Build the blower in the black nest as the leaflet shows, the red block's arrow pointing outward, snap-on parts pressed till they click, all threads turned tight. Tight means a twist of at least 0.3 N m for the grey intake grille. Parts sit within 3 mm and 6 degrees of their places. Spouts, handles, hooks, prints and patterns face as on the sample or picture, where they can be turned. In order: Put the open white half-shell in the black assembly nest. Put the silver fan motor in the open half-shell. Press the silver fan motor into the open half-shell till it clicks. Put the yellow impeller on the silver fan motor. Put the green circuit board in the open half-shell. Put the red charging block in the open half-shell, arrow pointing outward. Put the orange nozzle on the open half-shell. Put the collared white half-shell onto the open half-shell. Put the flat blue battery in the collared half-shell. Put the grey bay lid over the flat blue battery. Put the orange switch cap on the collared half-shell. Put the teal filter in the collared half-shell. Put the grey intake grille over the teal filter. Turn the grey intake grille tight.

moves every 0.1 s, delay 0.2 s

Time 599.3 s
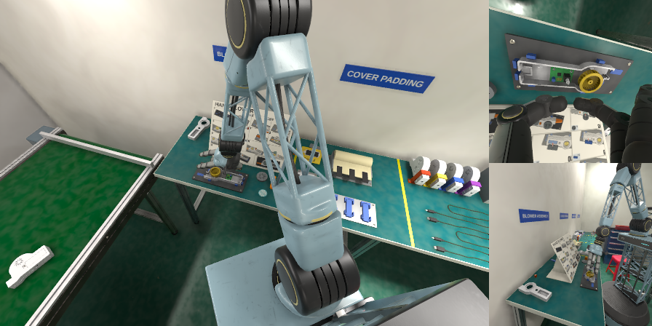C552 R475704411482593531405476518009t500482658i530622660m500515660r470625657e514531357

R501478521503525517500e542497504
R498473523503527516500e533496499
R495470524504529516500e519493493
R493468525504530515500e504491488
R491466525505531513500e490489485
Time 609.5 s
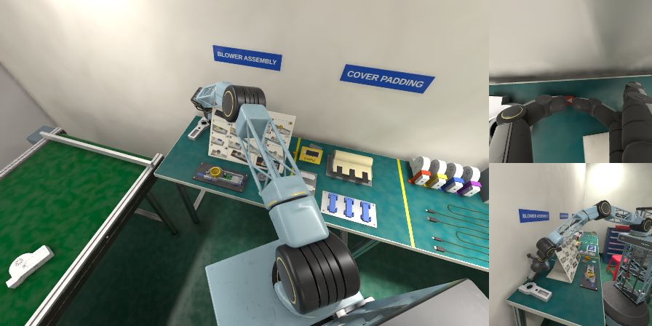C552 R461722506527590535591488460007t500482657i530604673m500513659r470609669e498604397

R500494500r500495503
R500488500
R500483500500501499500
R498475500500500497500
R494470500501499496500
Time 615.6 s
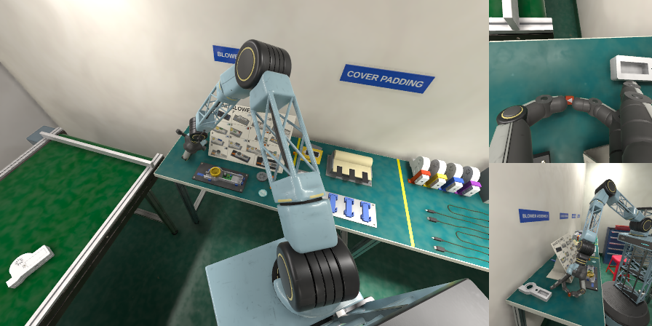C552 R424721447466589530545488588007t500482657i530602674m500513659r470602674e511570388

hold
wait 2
R501501500
hold
R501502500
R501503500
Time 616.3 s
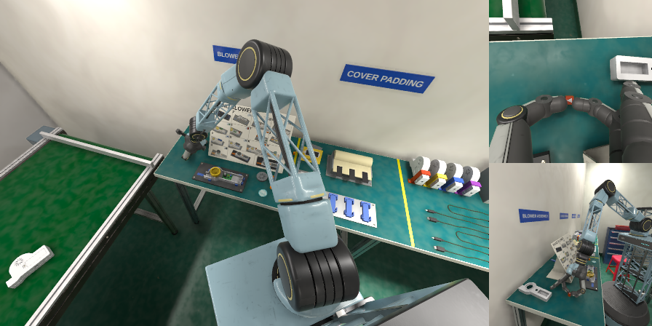C552 R424721447466589529545488589007t500482657i530602674m500513659r470602674e512570389

R500504500
hold
hold
R500500500500500500500
hold
Rm500490496
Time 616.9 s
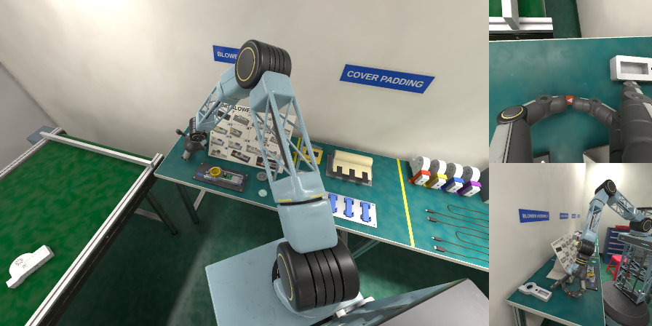C552 R424721447466589530545488588007t500482657i530602674m500513659r470601674e510570388

hold
hold
R500501500
R500500500500500500500
hold
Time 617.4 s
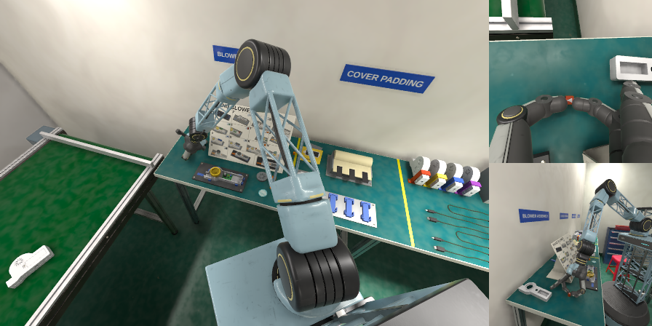C552 R424721447466589530545488588007t500483658i530602674m500513660r470601674e511570388

hold
hold
Rt500507496i500506497m500491496
Rt500503499i500502499m500496499
Rt500499500i500499500m500499500
Rm500501500
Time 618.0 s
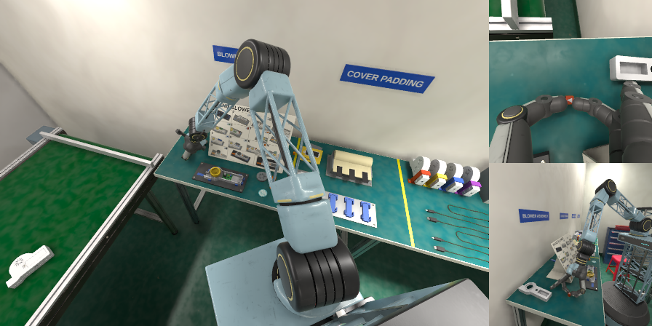C552 R424721447466589530545487588007t500483658i530604673m500513660r470601674e510569388

Rt500499500i500498501
Rt500499500m500501500
Rt500497500i500505498m500504500r500505497
Rt500494500i500508495m500508500r500510494
Ri500513491r500516489
Rt500498500i500508495m500504500r500513491
Ri500513490r500511491
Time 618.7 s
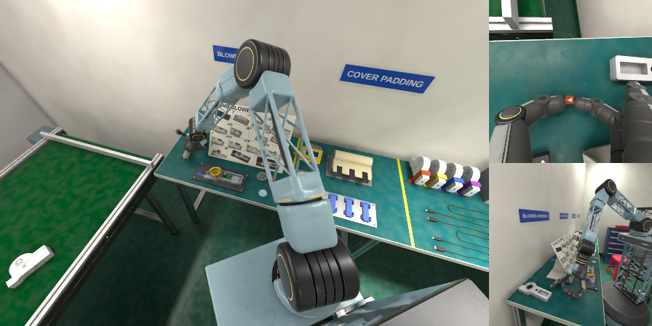C552 R424721447466589530545487588018t500478658i530607671m500519660r470608670e510570388

R500499500i500508494m500499500r500508493
R501498500499500501500i500509492r500506495
R501492499498501501500i500506495
R500486500497503501500i500505496r500502498
R490483502493511502500
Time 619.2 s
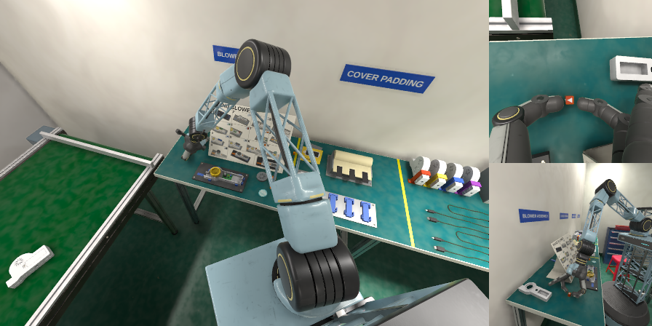C552 R424721447466589529545489588021t500477658i530620661m500521660r470624658e514570389

R480486505488520502500r500501499
R474490506484527501500
R473491505483529500500r500505496
R477492504484530500500r500503497
R482493504486530500500r500501499e477510499
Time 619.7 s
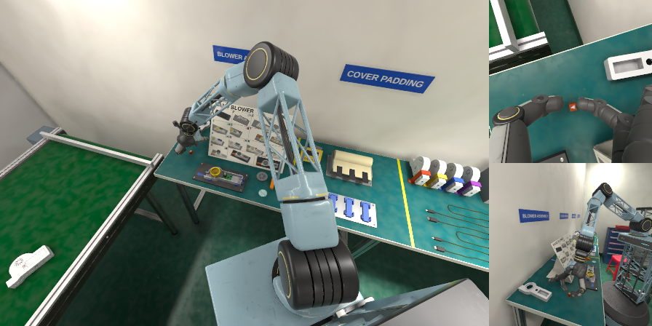C552 R415713449473594521574506567021t500477658i530625657m500521660r470624658e515576392

R487493502488531500500e477504496
R492493500489531500500e480501495
R497494500489531500500e484500496
R501495501490531500500
R502495500490532500500
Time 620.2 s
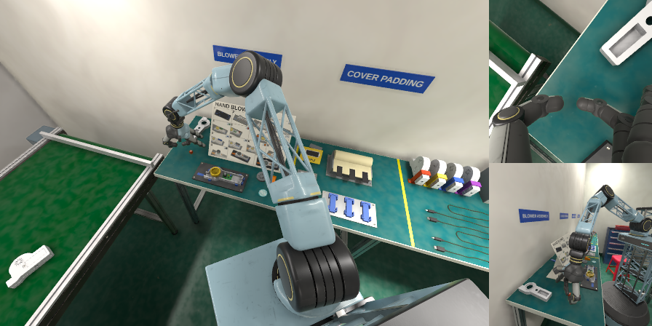C552 R409710449482598511597516516021t500477658i530625657m500521660r470625657e505579391

R503496499490532499500
R504496499490531499500e498505501
R505496500490531499500e505511506
R507497500489532500500e511514509
R506496501489532500500e513517511
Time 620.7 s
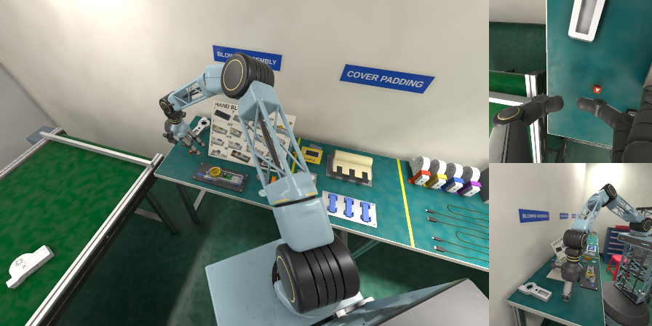C552 R411708449488599502590512458021t500477658i530625657m500521660r470625657e503581391

R505497500488531499500e511517510
R506497501487530499500e512519510
R506498501486530499500e513523511
R507498501485530498500e514527512
R507498502484530497500e515530511
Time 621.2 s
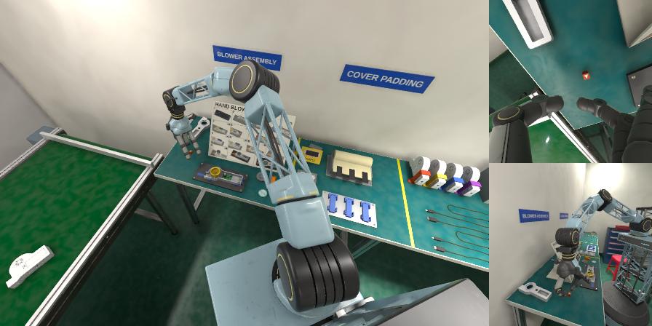C552 R414706449487599489558499419021t500477658i530625657m500521660r470625657e509590396

R508499502484529496500e512530510
R510500501487529494500e511524508
R512500500490530492500e510512505
R513502497498528490500e511495501
R513503495507526487500e506475495
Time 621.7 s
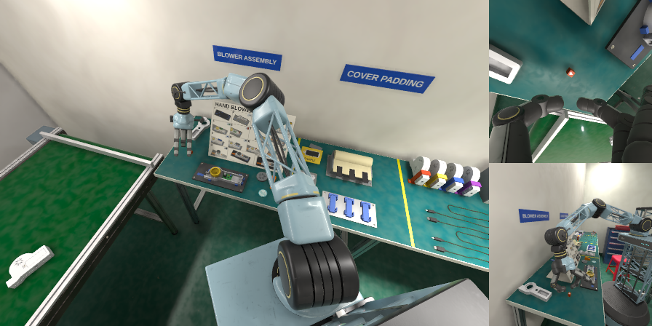C552 R418706449484595472508473404021t500477658i530625657m500521660r470625657e515601400

R511504494512522487500e497462489
R509504494513518489500e489461487
R507505496510512492500
R504504497506508495500
R502502499503504497500
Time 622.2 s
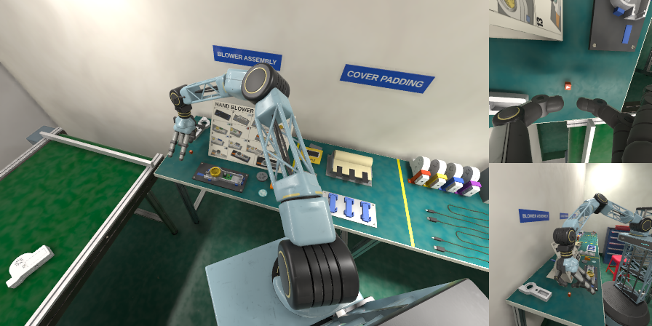C552 R424708447495599490465489407021t500477658i530625657m500521660r470625657e514587396

hold
R500500500
hold
hold
R499503500
R497509499
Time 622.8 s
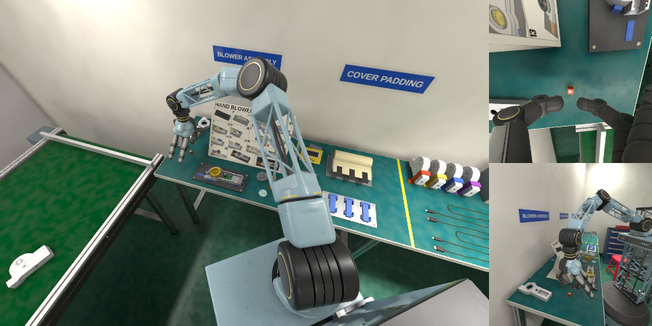C552 R424709447498600494460494408021t500477658i530625657m500521660r470625657e512585395

R496515499499499501500
R496519499
R497519500500499501500
R498517499
R499513499
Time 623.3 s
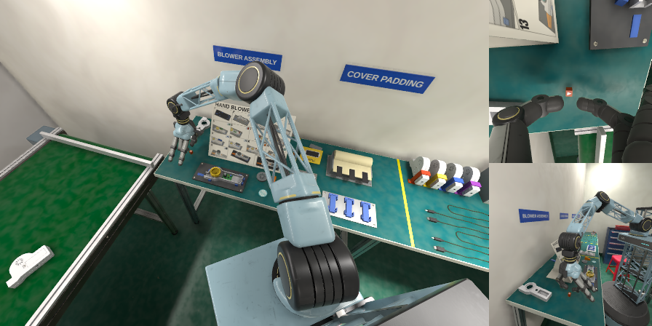C552 R423715447497600493461493408021t500477658i530625657m500521660r470625657e510591397

R500510499
R500507499
hold
hold
hold
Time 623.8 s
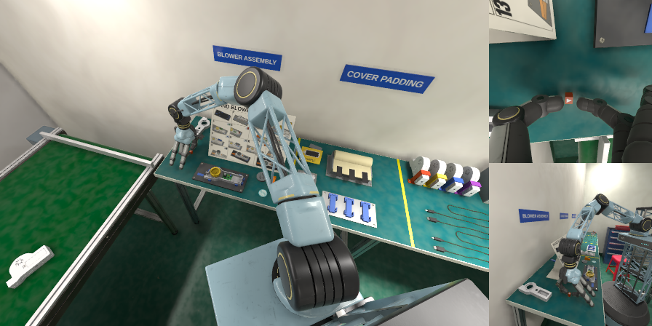C552 R422721446497600494462493408021t500477658i530625657m500521660r470625657e509593397

Rt500502500m500497500
Rt500505500m500495500
Rm500495500
Rt500504500m500495500
Rt500504500m500495500
Rm500495500
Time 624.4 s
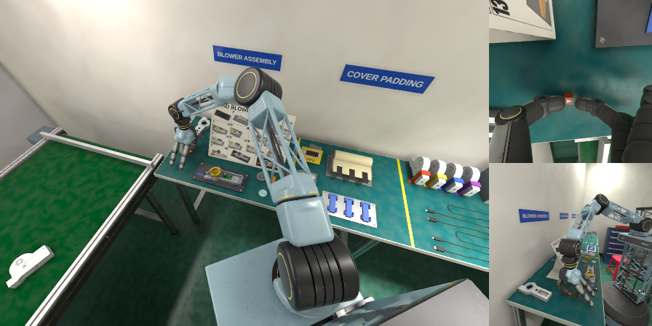C552 R422721446497600494462493408012t500481658i530625657m500516660r470625657e509593397

Rt500499499m500499499
Rt500501498i500497502m500495497r500497502
Ri500495504r500495504
Rt500504499i500493506m500495498r500493506
Ri500494505r500494505
Ri500493505r500493505
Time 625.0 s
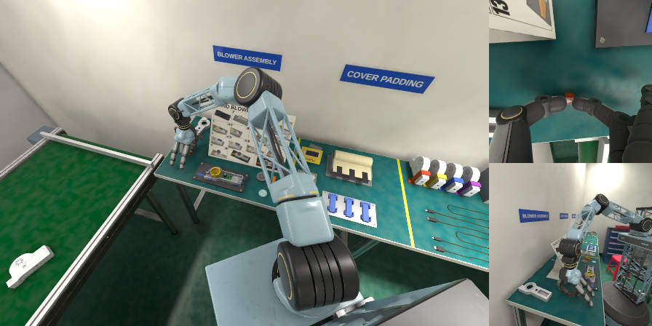C552 R422721446497600494462493408008t500481658i530621660m500513660r470621660e509593397

Rr500496503
Rt500503498i500497502r500497502
hold
hold
hold
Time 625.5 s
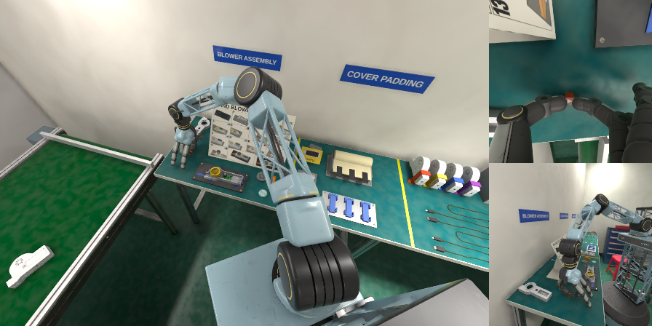C552 R422721446497600494462493408007t500482658i530613666m500513660r470613666e509593397

R500497500
R500494500
R500486500500499500500
R502478498500496500500
R509470494500490500500
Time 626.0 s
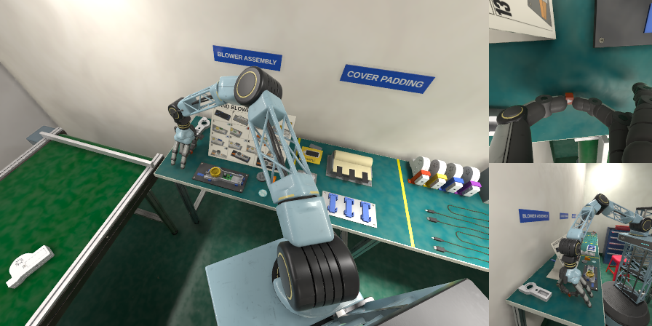C552 R422720446497600494462493408007t500482658i530613666m500513660r470613666e510592397

R519467488501483500500
R530471480501475500500
R539476473501471499500
R544483470500470499500
R546487469500471499500
